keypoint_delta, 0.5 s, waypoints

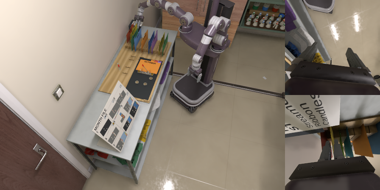R -148 1379 1887, -27 64 -72, 95 4 -32, 14. L 350 1368 1144, 0 100 0, 65 0 -76, 94. Base. Camera 1482, -5 81 58, 100 6 0

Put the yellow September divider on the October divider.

R501486500512501495485500504 L500500500500500500500500500 B500500500
